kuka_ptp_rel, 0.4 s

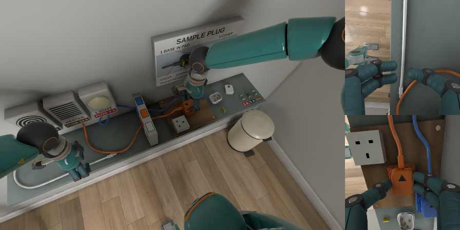R joints 117 39 -125 82 126 -52 45, 523 -125 62, 2 1 -100, 100 3 2, 34, tips 0 -26 144, 12 25 146, -12 25 146. L joints 106 73 -118 107 -79 56 51, 429 304 40, -1 0 -100, 100 8 -1, 15, tips 0 17 130, 12 -16 131, -12 -15 131. Torso joints 483. Base. Camera 212 94 633, 43 -21 -88, -35 -93 5

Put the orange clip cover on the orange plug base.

R: PTP_REL {A1 0.07, A2 0.03, A3 -0.02, A4 0.12, A5 -0.03, A6 0.04, A7 0.08}
R: GRIP(40.6)
R: SET_thumb({thumb_x 0.0, thumb_y -16.4, thumb_z 4.3})
R: SET_index({index_x 0.0, index_y 12.7, index_z 2.3})
R: SET_middle({middle_x 0.0, middle_y 14.5, middle_z 3.0})
L: PTP_REL {A1 0.03, A2 0.07, A3 -0.01, A4 0.09, A5 -0.05, A6 -0.01, A7 0.04}
L: GRIP(15.7)
